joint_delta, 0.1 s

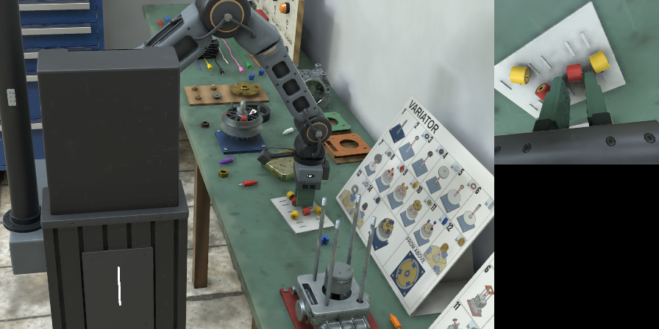R joints 90 40 108 0 32 10, 61 -438 29, 0 1 -100, 99 -17 0, 21. Torso joints 483. Base. Camera -1316 40 946, 84 -21 -50, -21 -98 6

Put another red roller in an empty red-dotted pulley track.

R500500500500500500479 B500500500
